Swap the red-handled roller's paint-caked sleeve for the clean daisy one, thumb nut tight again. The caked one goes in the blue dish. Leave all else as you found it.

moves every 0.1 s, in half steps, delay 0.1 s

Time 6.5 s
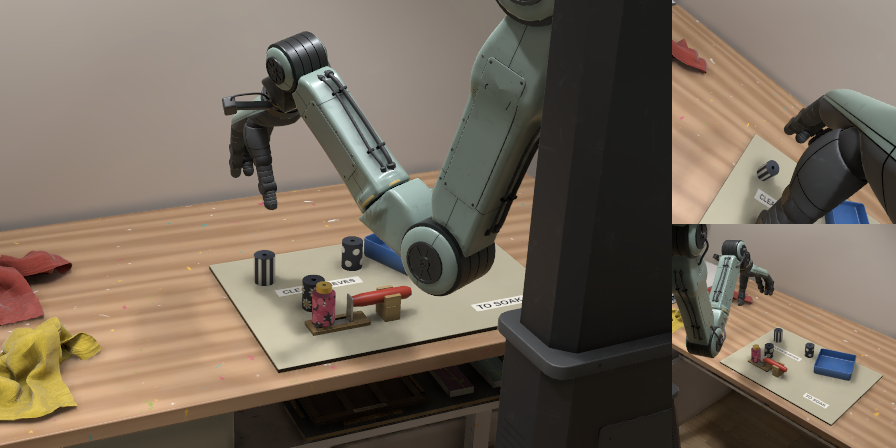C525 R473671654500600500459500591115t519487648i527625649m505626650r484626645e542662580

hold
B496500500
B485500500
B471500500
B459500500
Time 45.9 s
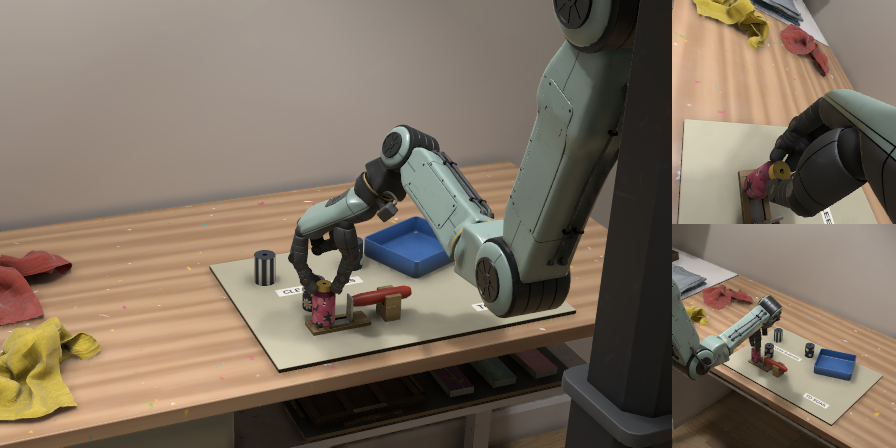C525 R501710645499600501401499510018t519536648i530573650m508574649r486551567e563660567

R501500502499424498500
R500500500499426498500
R500500500499426498500
R500500500499426498500
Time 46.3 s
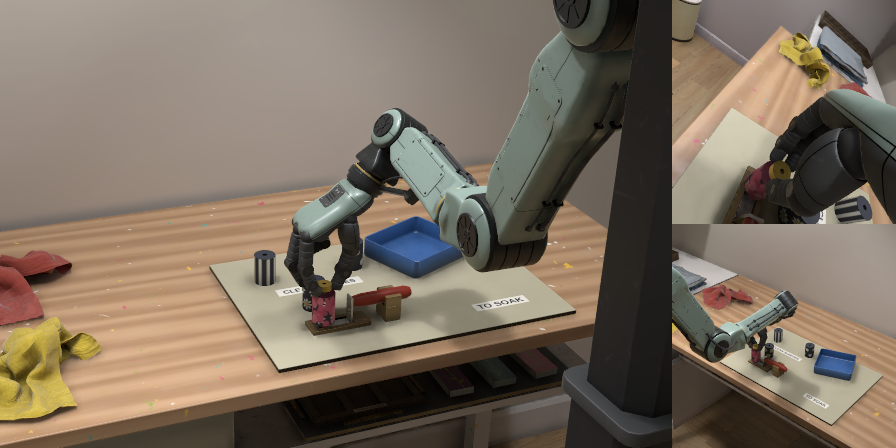C525 R501710646499600501411499455018t519537648i530573650m508574649r486551567e557651583

R500500500499424498500
R500500500500424497500
R500500500500426497500
R500500500500426497500
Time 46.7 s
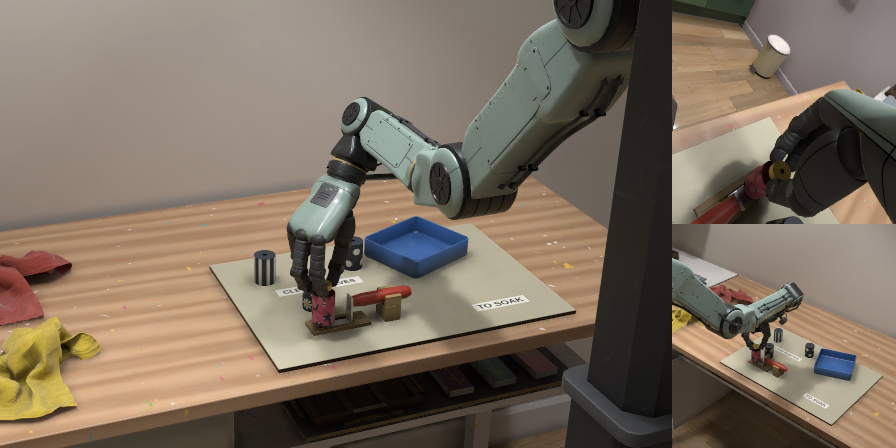C525 R501710646499600501449500414018t519537648i530573650m508574649r486551567e548639597

R502500499500424497500
R500498497500424497500
R499498498500438497500
R500498500500458497500
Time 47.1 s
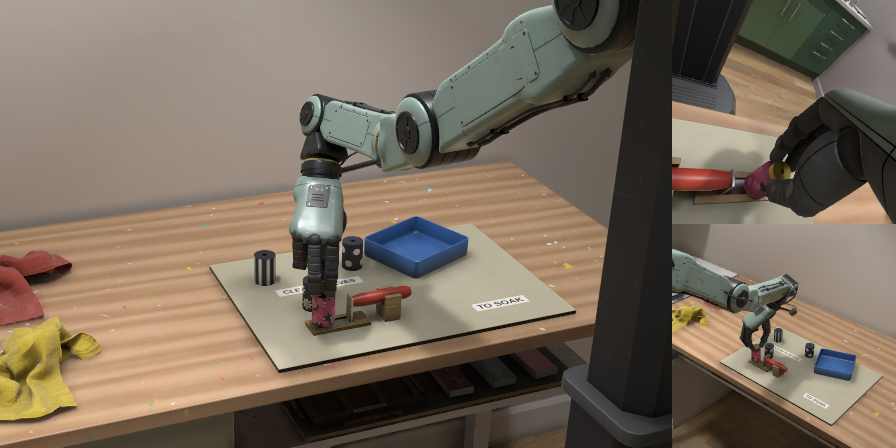C525 R501709646499600500503500400018t519537648i530573650m508574649r486551567e536625605

R502498499500476497500
hold
hold
Rm500497499
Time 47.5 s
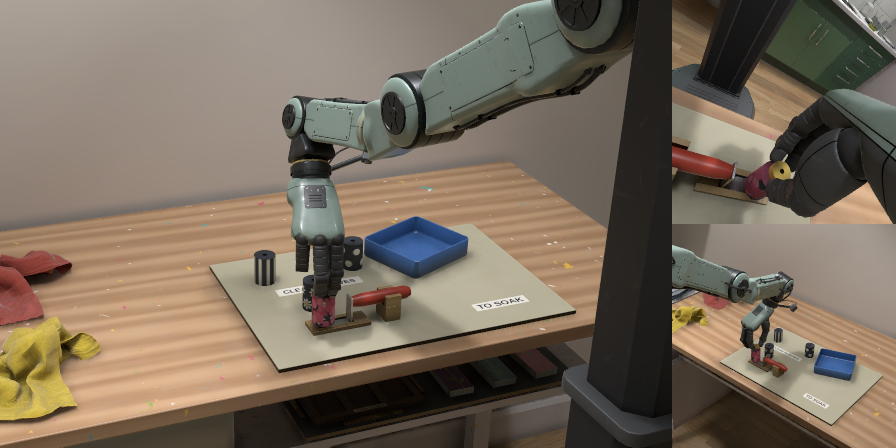C525 R501709645499600500510500401018t519537648i530573650m508574650r486551567e534622606

R500500500t500503499i500498499m500499499
R500500500500502500500t500499500i500501500m500500499
R500500500500508500500m500501500
R501500502500524500500i500501500
R500500500500540500500t500499500i500501500m500501500
